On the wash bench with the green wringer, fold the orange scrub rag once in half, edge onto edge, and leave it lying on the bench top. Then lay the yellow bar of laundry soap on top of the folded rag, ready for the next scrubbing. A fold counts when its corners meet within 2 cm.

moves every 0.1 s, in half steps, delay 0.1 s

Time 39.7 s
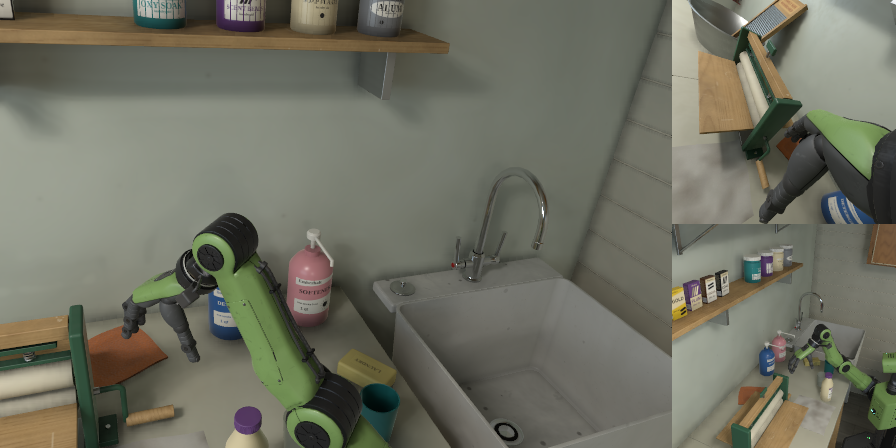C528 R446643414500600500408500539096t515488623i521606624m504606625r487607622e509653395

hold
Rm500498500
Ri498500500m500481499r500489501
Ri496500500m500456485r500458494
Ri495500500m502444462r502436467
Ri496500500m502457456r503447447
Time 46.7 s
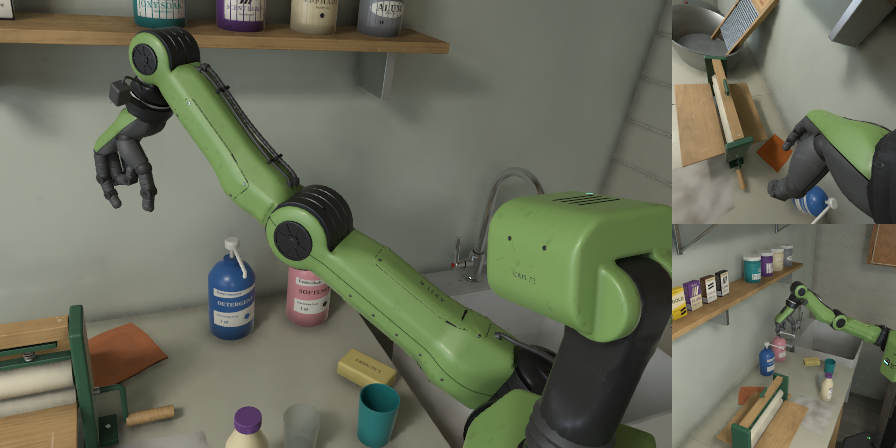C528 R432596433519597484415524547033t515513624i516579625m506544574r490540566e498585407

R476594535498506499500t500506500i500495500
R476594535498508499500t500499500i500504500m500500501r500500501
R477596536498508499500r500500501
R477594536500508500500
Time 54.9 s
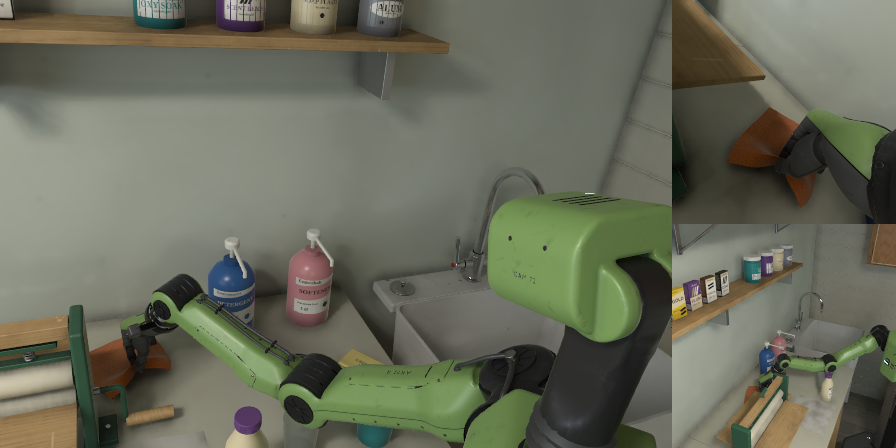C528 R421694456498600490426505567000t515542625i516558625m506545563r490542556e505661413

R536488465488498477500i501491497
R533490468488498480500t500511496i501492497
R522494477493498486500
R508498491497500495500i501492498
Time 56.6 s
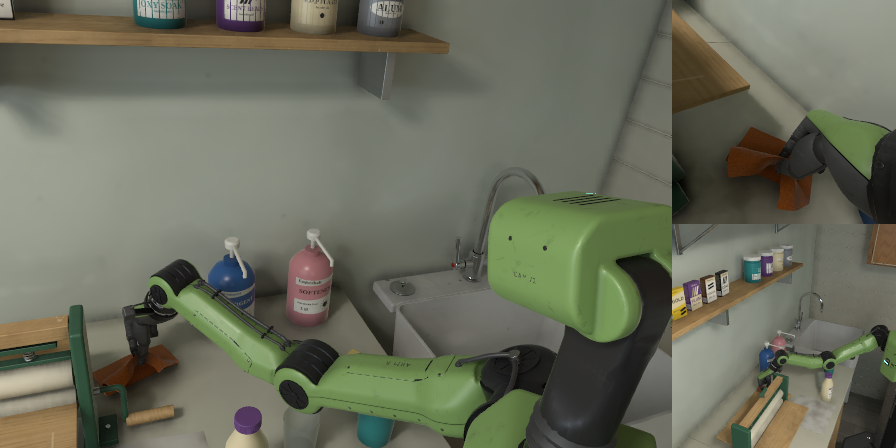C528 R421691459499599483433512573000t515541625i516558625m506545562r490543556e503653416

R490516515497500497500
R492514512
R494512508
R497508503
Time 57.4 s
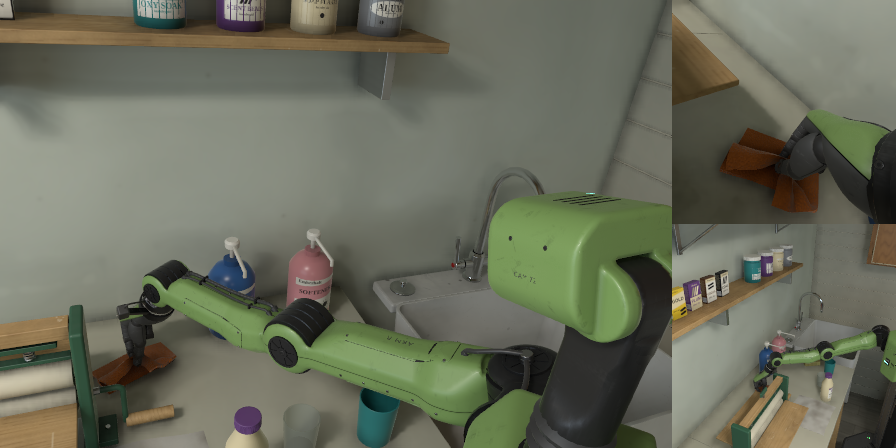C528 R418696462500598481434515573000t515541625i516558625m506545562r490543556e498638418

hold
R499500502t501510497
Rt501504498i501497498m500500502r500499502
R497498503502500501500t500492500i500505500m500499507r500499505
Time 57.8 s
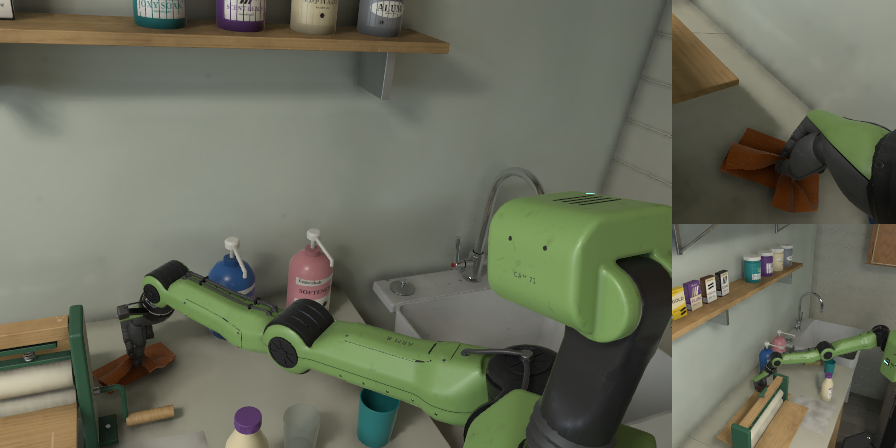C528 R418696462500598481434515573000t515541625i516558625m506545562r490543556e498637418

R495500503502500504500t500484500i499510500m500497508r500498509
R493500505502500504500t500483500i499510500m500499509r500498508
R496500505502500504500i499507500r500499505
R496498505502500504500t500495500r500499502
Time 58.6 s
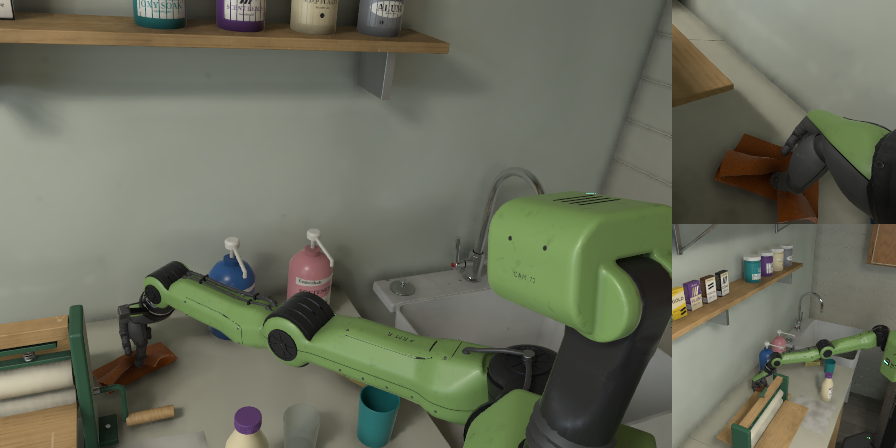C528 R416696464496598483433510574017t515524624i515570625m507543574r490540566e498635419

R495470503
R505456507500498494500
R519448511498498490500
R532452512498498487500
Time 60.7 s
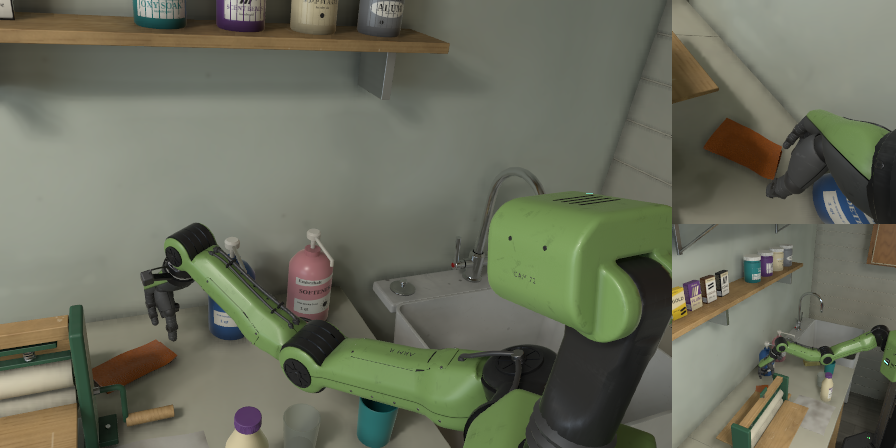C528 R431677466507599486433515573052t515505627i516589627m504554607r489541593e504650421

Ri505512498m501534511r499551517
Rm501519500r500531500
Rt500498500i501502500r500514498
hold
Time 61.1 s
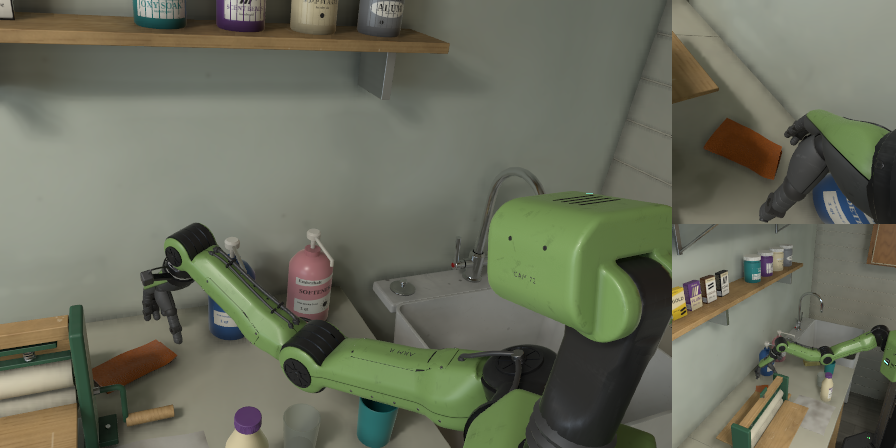C528 R431677466507599486433515573096t515488623i521605624m504602626r487602622e504650421

hold
Rm500501500
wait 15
R500496500
R500488500e500488500
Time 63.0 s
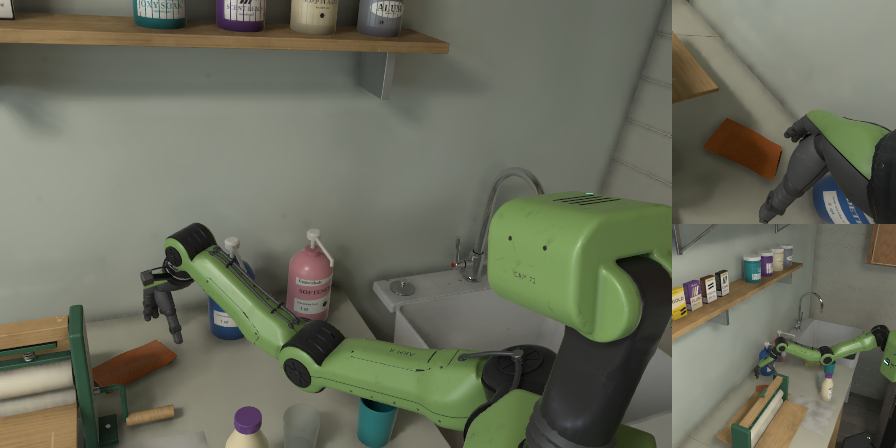C528 R431677466507599486433515573096t515488623i521604625m504606625r487607622e504650421

R500474500e500472500
R500460500e500460500
R501450498e499454502
R500446500e499450502
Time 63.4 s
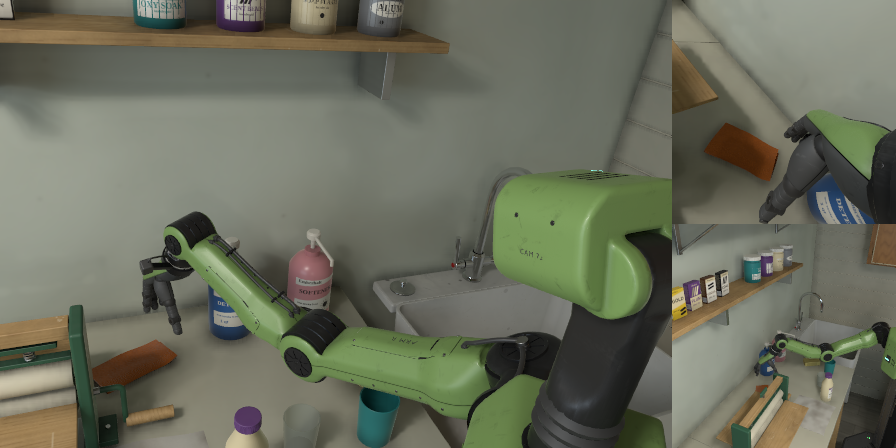C528 R431671466507599486433515573096t515488623i521604625m504606625r487607622e504644421

R500448500e499452502
R500456500e500456500
R500458500e500458500
R500460500e500460500
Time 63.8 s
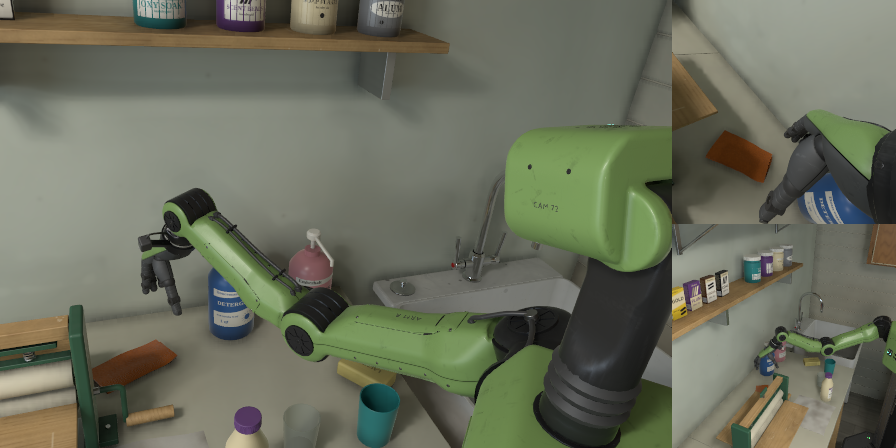C528 R431660467507599486433515573096t515488623i521604625m504606625r487607622e504634421

R498462499e500460500
R498460499e500458500
R500462500e500460500
R501468498e501464498
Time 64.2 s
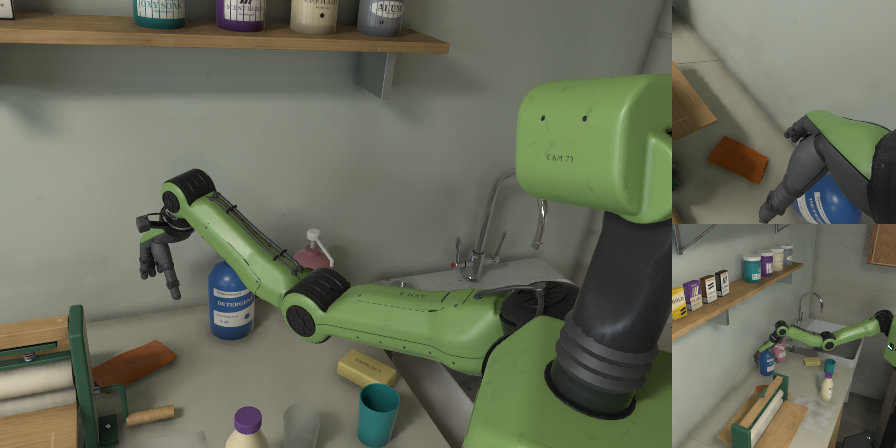C528 R431651467507599486433515573096t515488623i521604625m504606625r487607622e504625421

R501484498e501478498
hold
R500502500
hold
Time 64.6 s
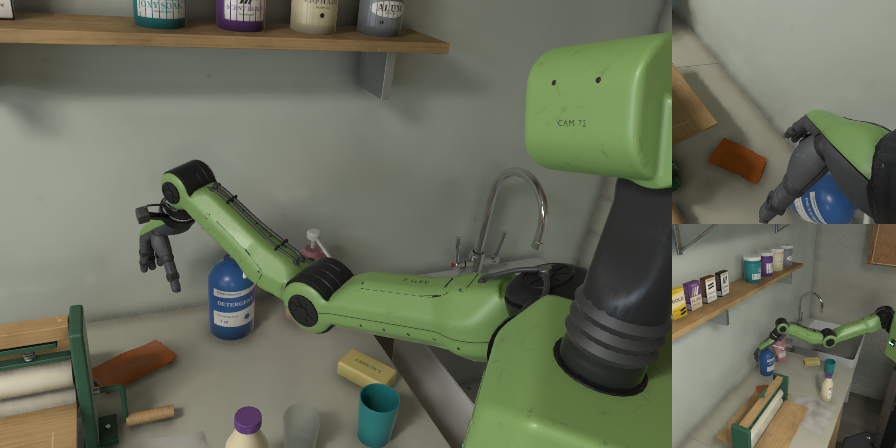C528 R431648466507599486433515573096t515488623i521604625m504606625r487607622e504620421

hold
hold
R510506495501494496500t500509502i500495501m500492501r500493500
R522516490502488488500i500495501m500489501r500489500
R537530484501482483500t500508501i500496500m500495500
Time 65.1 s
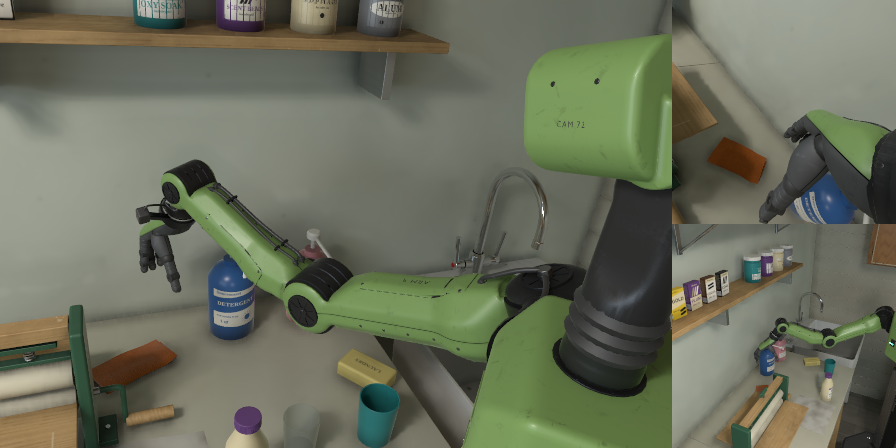C528 R432649466509599487432516572096t515489623i521603625m504605625r487605622e505621421

R547538479503478479500t500504500i500501499m500496500r500496500
R554546477502474476500i500503498m500498499r500499500
R556546477502474476500t500501500i500504498m500497500
R560548475501474474500t500504501i500506499m500499500
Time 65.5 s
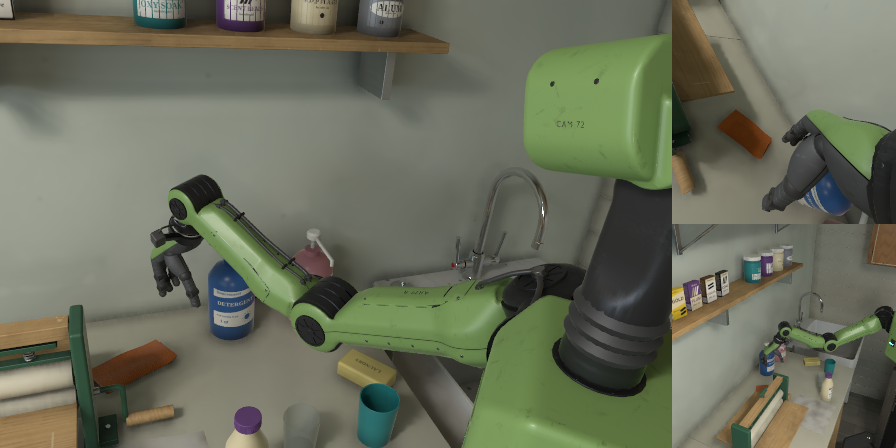C528 R442657462525596491425525561083t515498625i521595627m504597625r487596622e508629420

R563550475501472474500t500501500
R568550479500474476500i500503498
R575550483498474475500t500498499i500498499
R583552489499476473500
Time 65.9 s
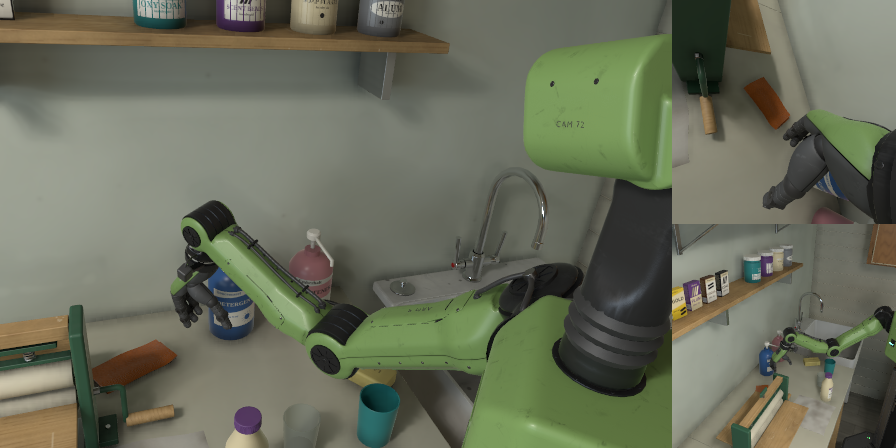C528 R456667457543590499420539545083t515500625i521600626m504596625r487596622e515640418

R588550496501482474500t500501500i500501500m500499500
R592544510501492477500t500500501i500498500
R593536524504500480500t500500501
R590524540510512485500t500499500
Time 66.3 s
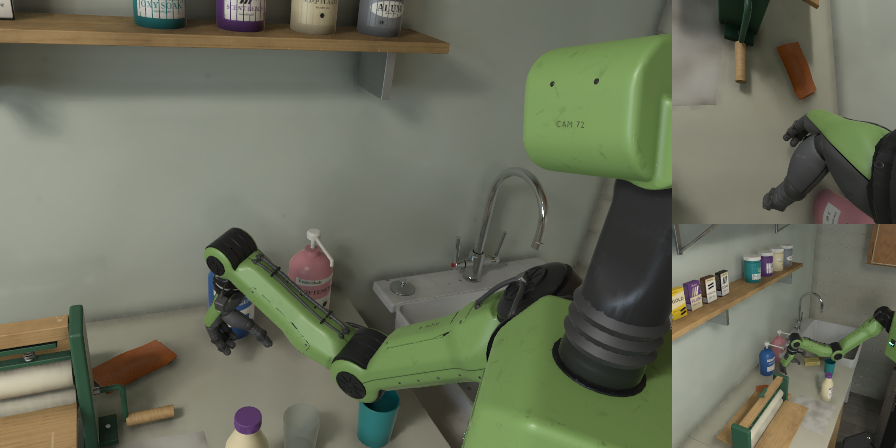C528 R475677457558581506423553535083t515499625i521598626m504595625r487596622e526650418

R583514550513524490500
R572504551515530495500
R562500548517532499500
R553496540519532503500
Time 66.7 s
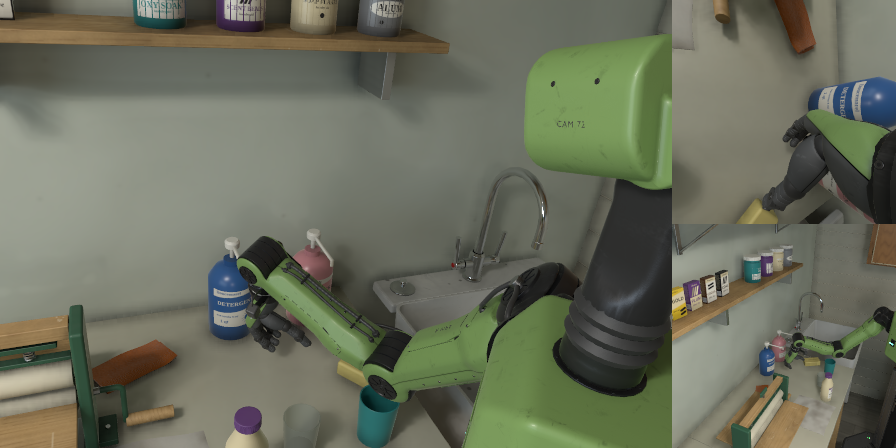C528 R493681466565576503434555550082t515498625i521595625m504595625r487596622e539653424

R546494532519532506500
R543494521519530508500
R539496513518530510500
R537498506519528511500
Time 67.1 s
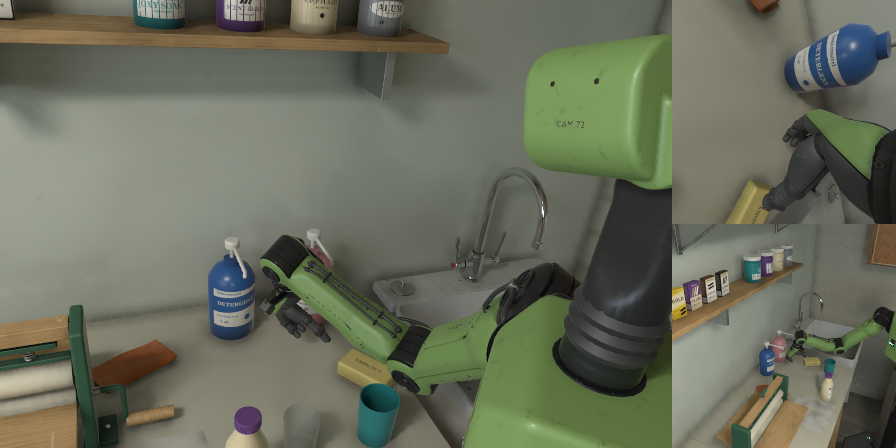C528 R503680473562578499446544572082t515498625i521595625m504595625r487596622e549653428

R534498500520526514500
R531500495520526517500
R529500491518526518500
R529500488517526517500
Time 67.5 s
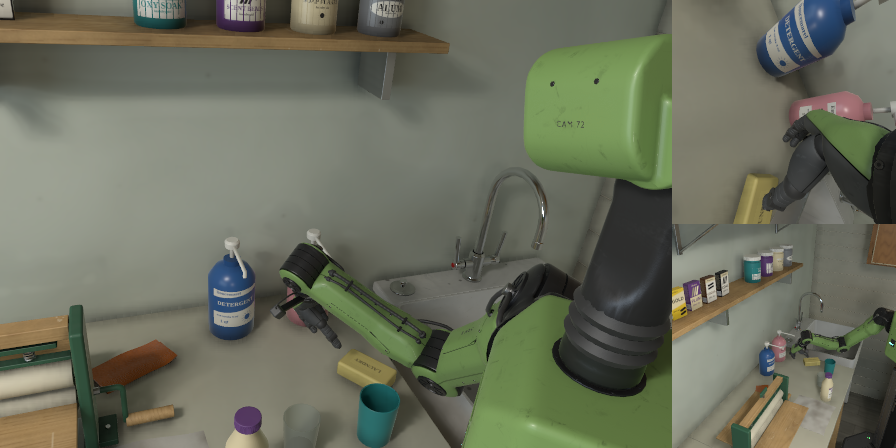C528 R510680473553585498459527587082t515498625i521595625m504595625r487596622e560655429

R528500489516526519500
R526500491516526519500
R525498490514526520500
R525498492514528520500
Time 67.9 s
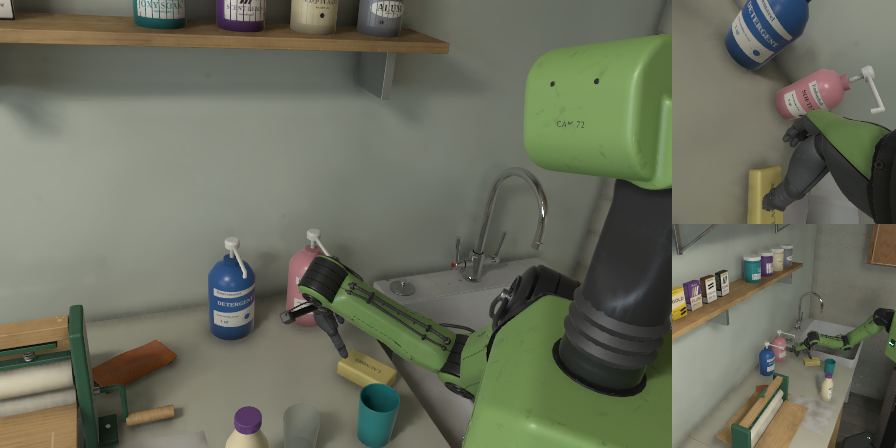C528 R516680471541591501474511596082t515498625i521595625m504595625r487596622e571656429

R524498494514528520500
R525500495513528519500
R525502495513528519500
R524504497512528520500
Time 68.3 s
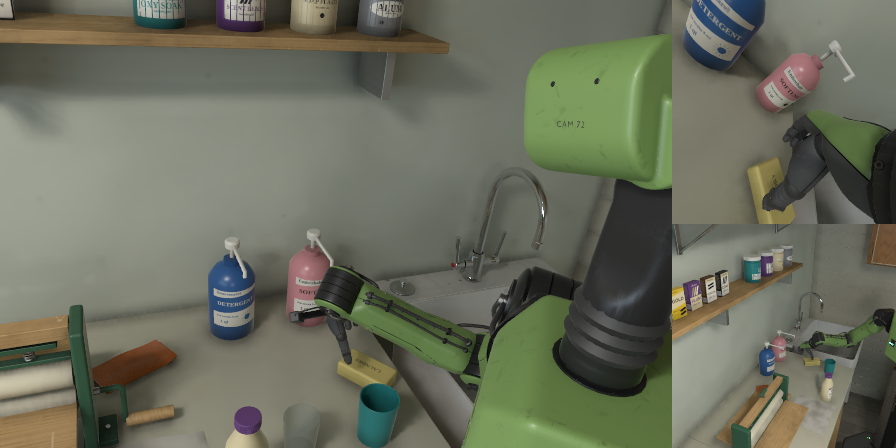C528 R521680469527596504494498600082t515498625i521595625m504595625r487596622e580654430

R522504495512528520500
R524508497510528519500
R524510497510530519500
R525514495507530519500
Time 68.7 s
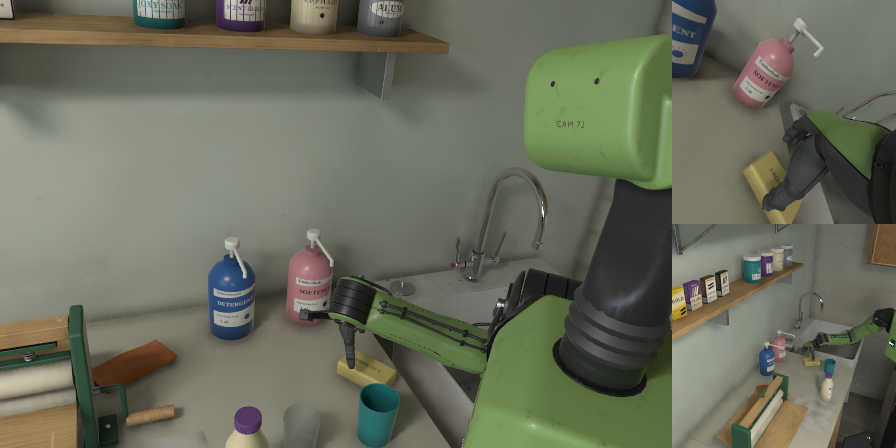C528 R525681469513599508515490598082t515498625i521595625m504595625r487596622e587652430

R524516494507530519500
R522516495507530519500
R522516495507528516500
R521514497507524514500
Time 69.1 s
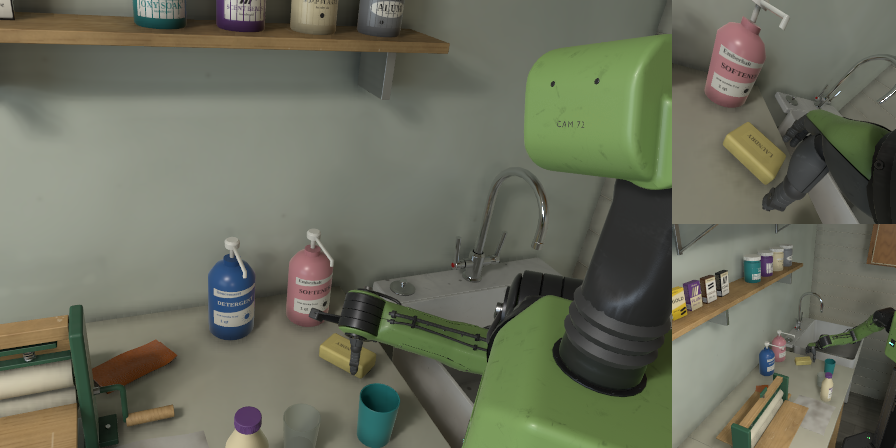C528 R530685468501599513539488591082t515498625i521595625m504595625r487596622e593651429

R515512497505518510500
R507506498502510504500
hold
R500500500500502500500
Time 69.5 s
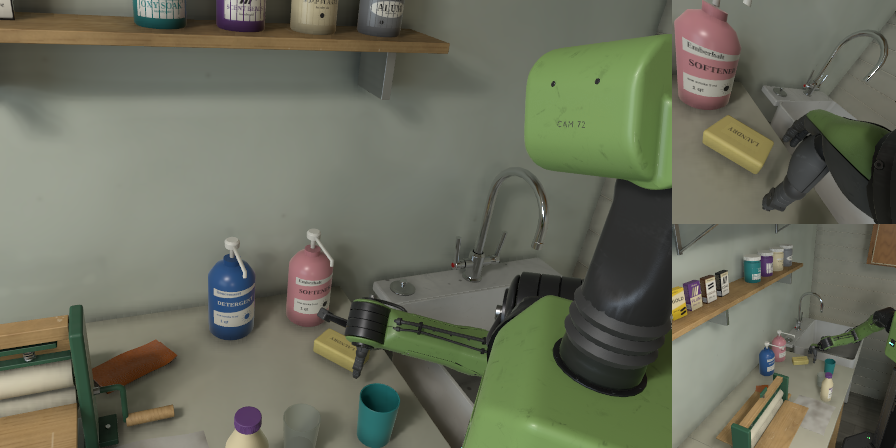C528 R533687467495599516552489585082t515498625i521595625m504595625r487596622e595651428

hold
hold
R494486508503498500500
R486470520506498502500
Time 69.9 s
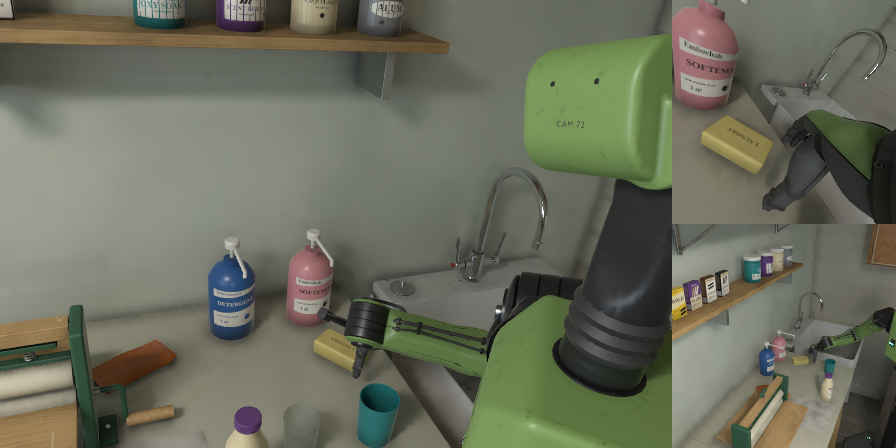C528 R533687467495599516553489584082t515498625i521595625m504595625r487596622e595651428

R473458535509498505500
R461458546509498508500
R455488553502502510500
R456522552495506509500
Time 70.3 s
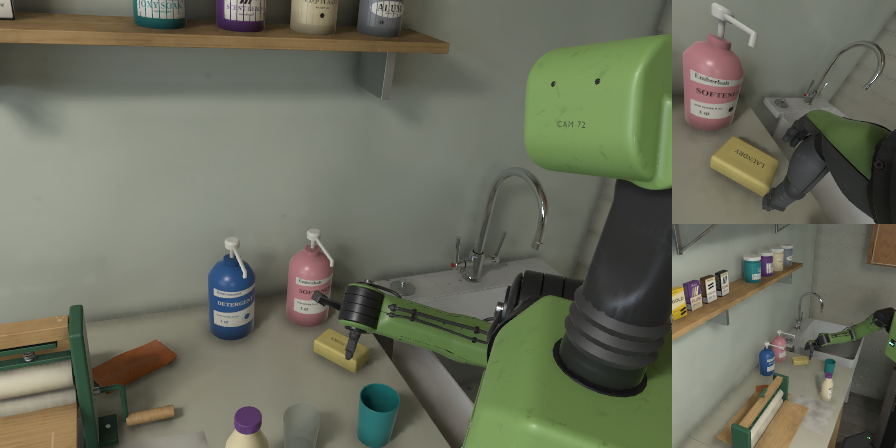C528 R528680474492597522552486584082t515498625i521595625m504595625r487596622e591649432

R468540538492506506500
R482540521493502505500
R492526509
hold
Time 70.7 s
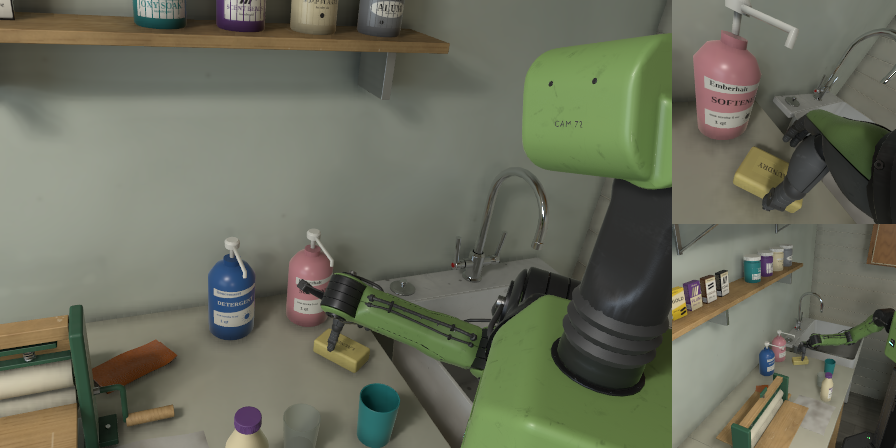C528 R520686483488598517555492583082t515498625i521595625m504595625r487596622e583652431

hold
hold
R501516498499500502500
R501532498496500502500
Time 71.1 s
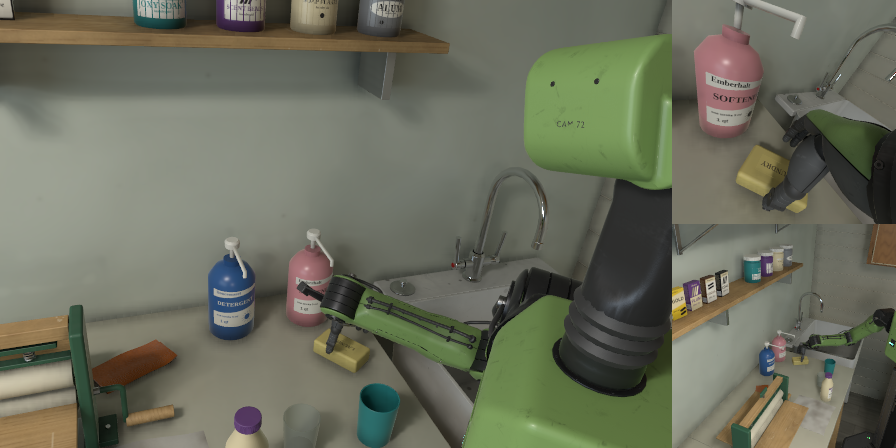C528 R520688483487598517555493583082t515498625i521595625m504595625r487596622e583653431

R501542498496500502500
R500540500497500503500
R500526500
R500508500500500500500
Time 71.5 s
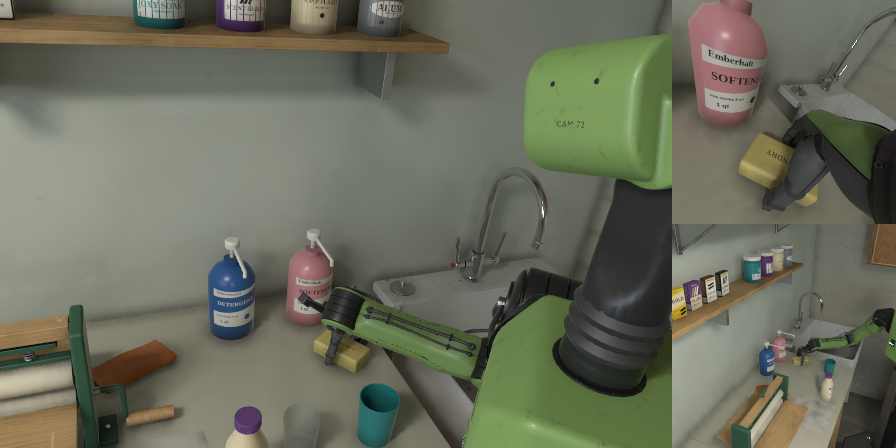C528 R520696483485598514555496583082t515498625i521595625m504595625r487596622e583655428

hold
R498500499500500500500
Rt500503500i500496500m500496500r500496500
Rt500504500i500495500m500495500
Rt500504500m500495500r500496500
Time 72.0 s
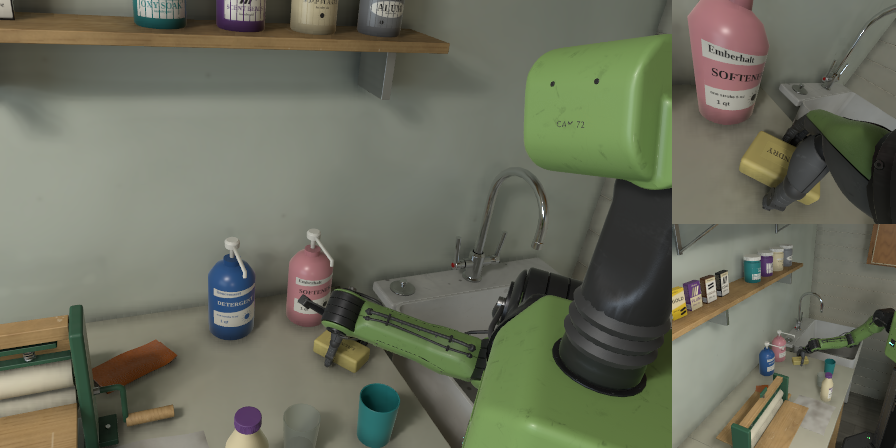C528 R520696483485598514555497584079t515499625i521593625m504593625r487594622e583655428

Rt500504500i500495500m500495500r500495500
Rt500504500i500495500m500495500
Rt500504500i500495500m500495500r500495500
Rt500504500i500495500m500495500r500495500
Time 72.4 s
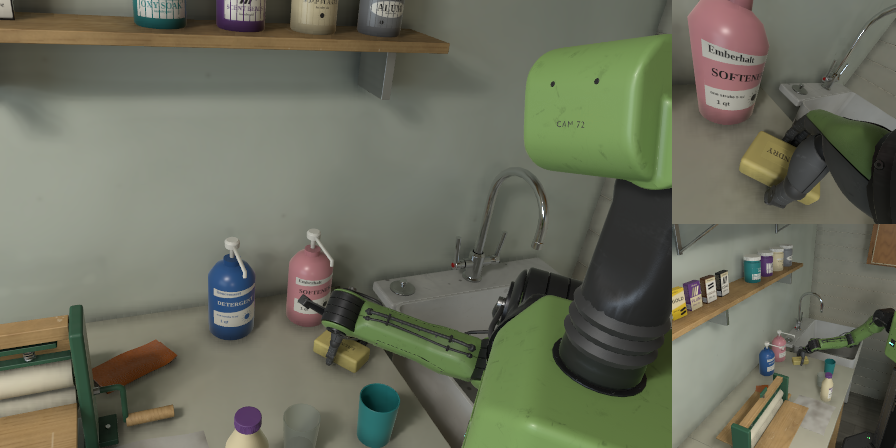C528 R520696483485598514555497584068t515504625i521587625m504587625r487589622e583655428

Rt500504500i500495500m500495500r500495500
Rt500504500i500495500m500495500r500495500
Rt500504500i500495500m500495500r500495500
Rt500499500i500495500m500495500r500495500
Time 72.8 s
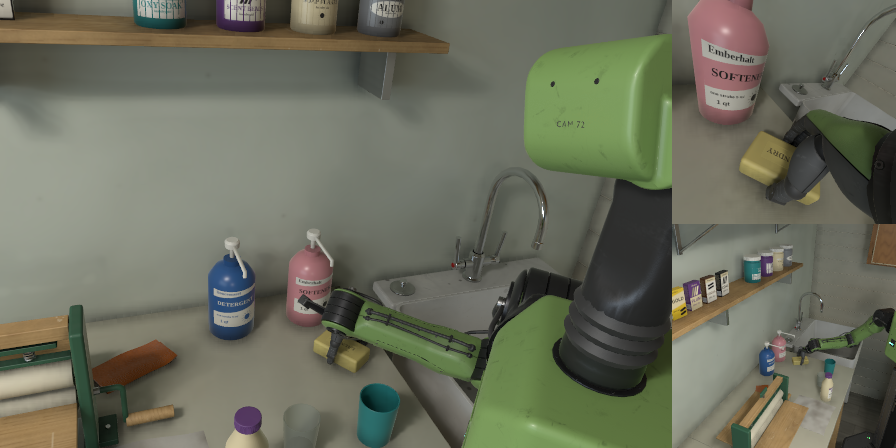C528 R520696483485598514555497584058t515508625i521582625m504581625r487583622e583655428

Rt500507500i500496500m500498500r500494500
Rt501524497i500489498m500495498
Rt503539492i500482497m500492498
Rt503542490i500480496m500490497r501494499
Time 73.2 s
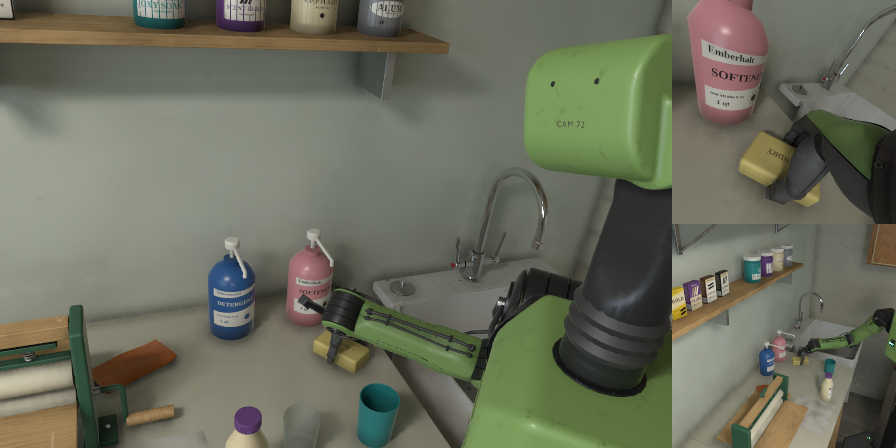C528 R520696483485598514555497584055t516509625i521579625m504579625r487579622e583655428

R500498500t502542489i500476495m500487497
Rm500486497r501493499
hold
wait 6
R500476497503500497500
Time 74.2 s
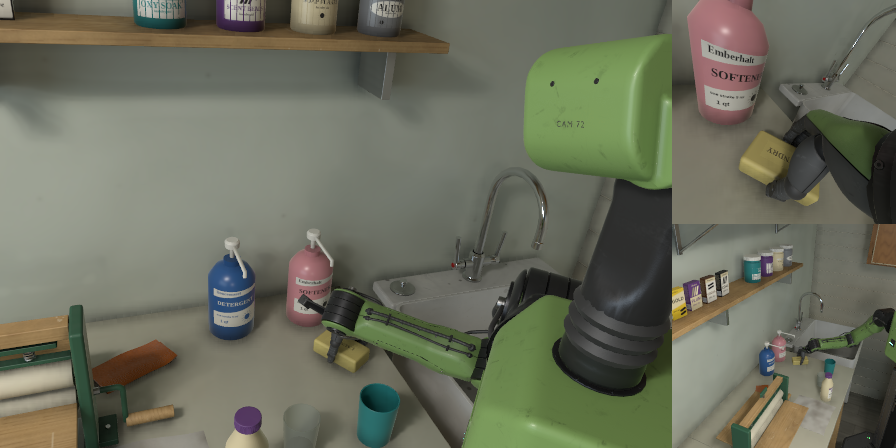C528 R520696483485598514555497584054t516511625i521579625m504579625r488579622e583655428

R498450499505500497500
R497426500507500495500
R494418495505502494500
R471452478494502500500
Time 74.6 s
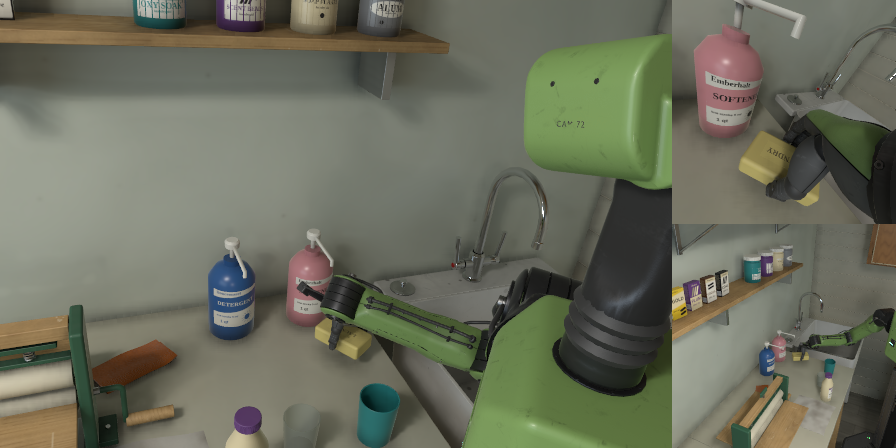C528 R520685483488598518555492583054t516511625i521579625m504579625r488579622e583653431

R446498462484502507500t500542489i499476495m501487497
R424518459475496508500
R411512463473486504500
R405504466473480501500
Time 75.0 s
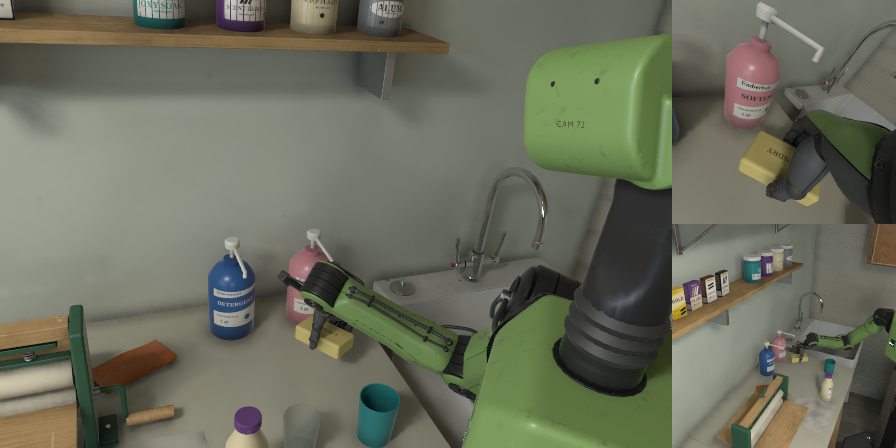C528 R507684476484599504554505584054t516510625i521579625m504579625r488579622e571656429

R404496468475478502500
R404494468477476502500
R405494466477474502500
R406498465480472504500
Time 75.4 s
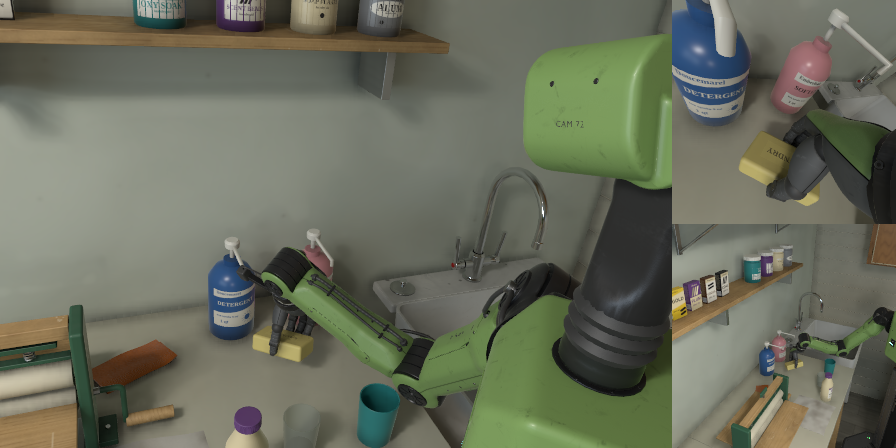C528 R487683468485597483539521590054t516510625i521579625m504579625r488579622e551657424

R408500463486470507500
R412502464491468508500
R417504468494468510500
R420504474498468512500
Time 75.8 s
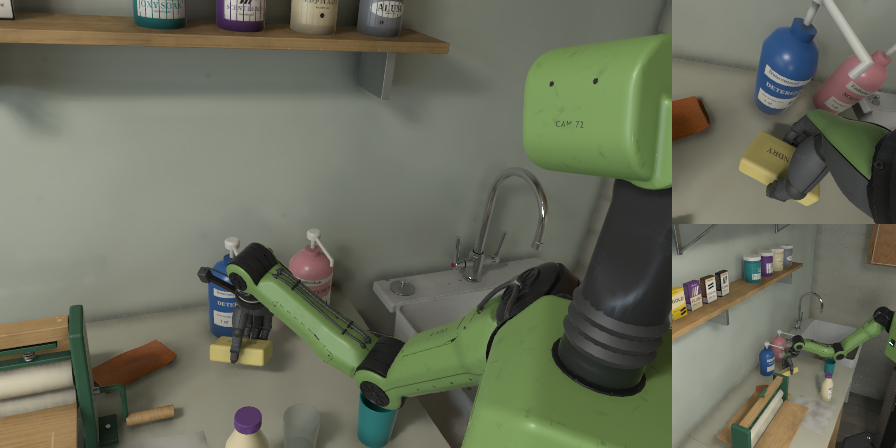C528 R467684460486594470516532593054t516511625i521579625m504579625r488579622e535654419

R423500479502466513500
R427496487505466512500
R428494491507468511500
R429490497509468511500
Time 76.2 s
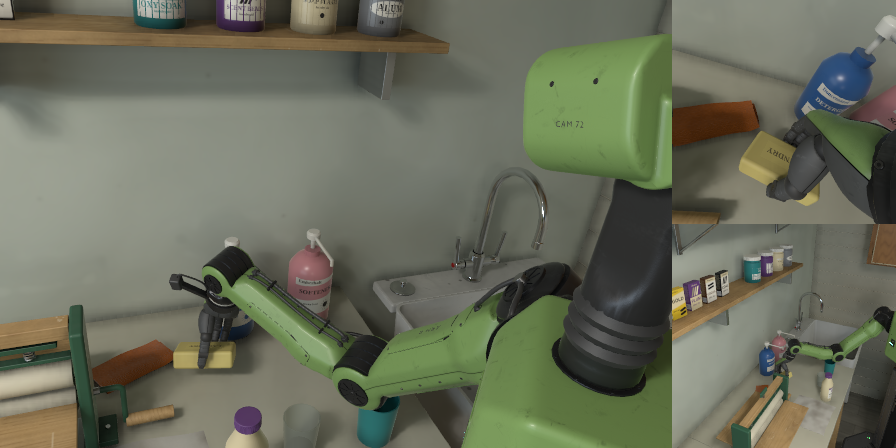C528 R451684457486594468490531595054t515511625i521579625m504579625r488579622e526651415

R432488500511468512500
R434486504512470510500
R437486506515470510500
R441486507517470511500
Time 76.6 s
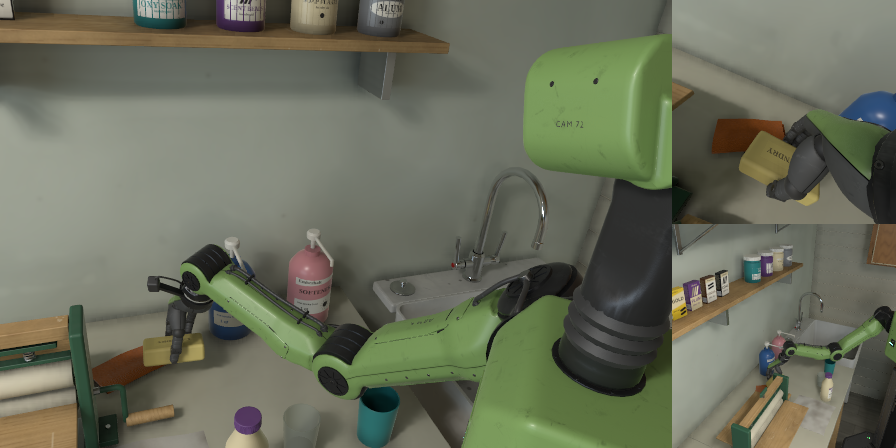C528 R436682457487595472465522591054t515510625i521579625m504579625r488579622e517645414

R444490507518472510500
R444490510518472510500
R447492510519474511500
R450500510521476510500
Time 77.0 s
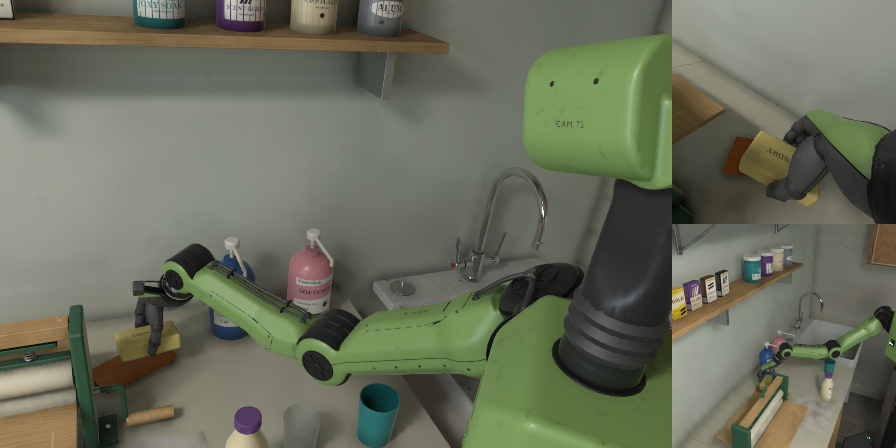C528 R424680460485597482445507583054t515510625i521579625m504579625r488579622e511638414

R458514509519478508500
R476536506510488506500
R493558502
R502554501
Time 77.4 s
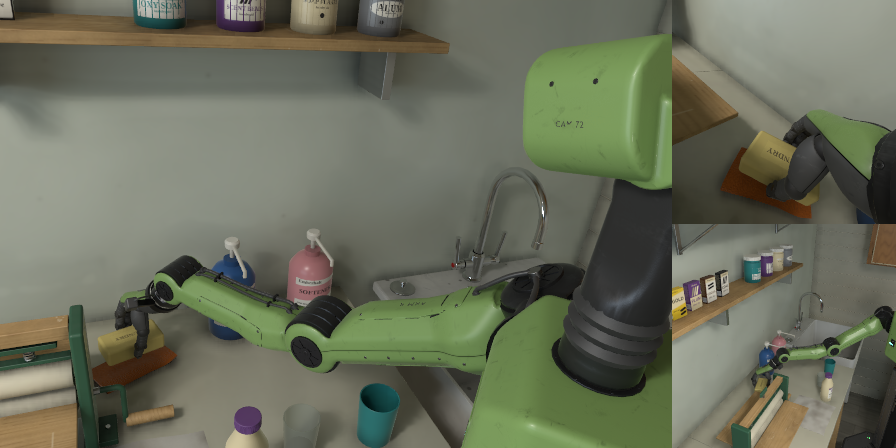C528 R416686462482598490435496576054t515510625i521579625m504579625r488579622e506633414

R502532501
R503516500500500500500
R501508498
hold
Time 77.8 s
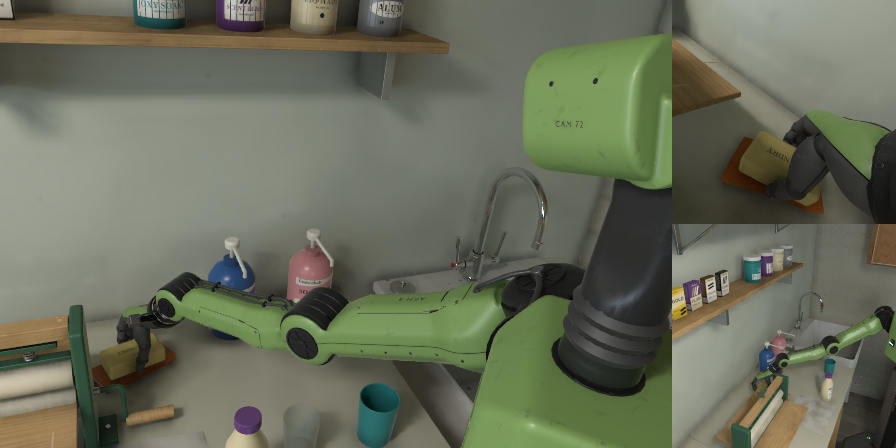C528 R416693462481598490435496576054t515510625i521579625m504579625r488579622e505629414

hold
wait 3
R502500501
hold
hold
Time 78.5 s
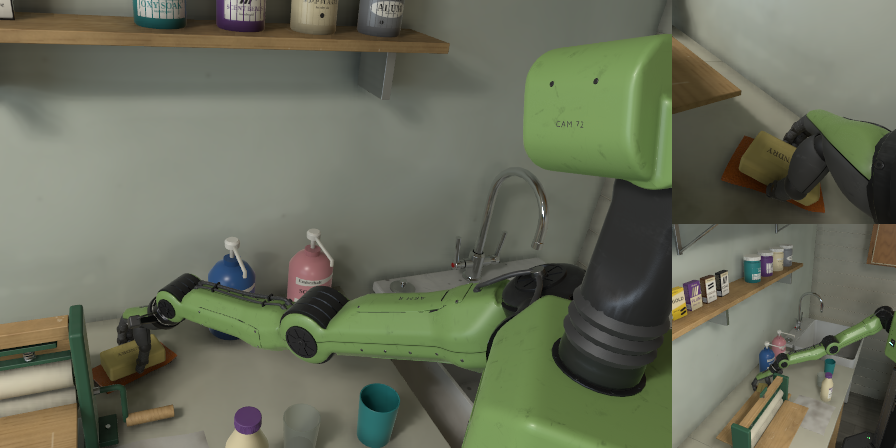C528 R416693462482598489435496576054t515510625i521579625m504579625r488579622e504629414

hold
R498498499t499522497i500488498m500493499r500497499
Rt500501500i500499500m500499500r500499500
Rt500498500i500502500m500501500r500502500
Rt500498500i500503500m500503500r500503500
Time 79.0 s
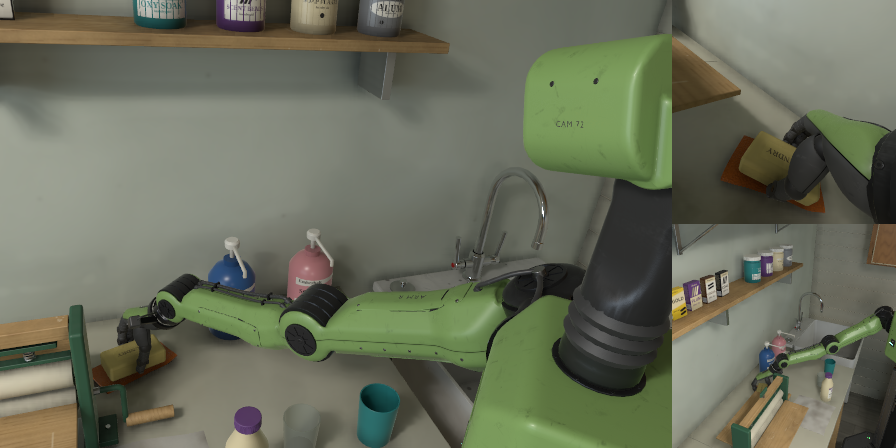C528 R416693462481598489435496576055t515509625i521579625m504579625r488579622e504628414

Rt500498500i500504500m500504500r500504500
Rt500494499i500507500m500508500r500508500
Rt500490499i500512500m500512500r500512500
Rt500493500i500509500
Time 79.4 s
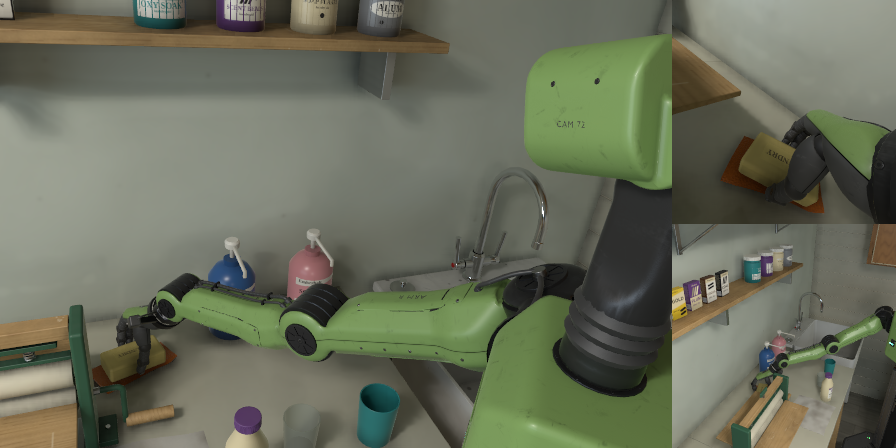C528 R416693462481598490435496576063t515506625i521584625m504584625r488584622e504628414

Rt500497500
Rm500501500
Rt500502500
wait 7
R500496500
